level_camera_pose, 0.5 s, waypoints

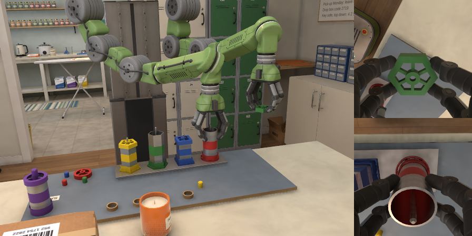R 102 368 974, 0 100 0, 97 0 24, 28, tips 19 -22 146, 18 22 146, -18 24 146, -18 -24 146. L 292 282 1010, 0 100 0, 69 0 -72, 38, tips 19 26 146, 18 -27 146, -18 -27 146, -18 26 146. Base. Camera 1335, -1 30 96, 100 3 0
R526592494500600500597500524028t500500500i500500500m500500500r500500500 L573570503500600500569500428038t500500500i500500500m500500500r500500500 B500500500

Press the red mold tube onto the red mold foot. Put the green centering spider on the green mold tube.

R525598494500600500597500524013t499521491i501470486m501468486r501530486 L573570503500600500569500428023t500490497i501515495m501514496r501486496
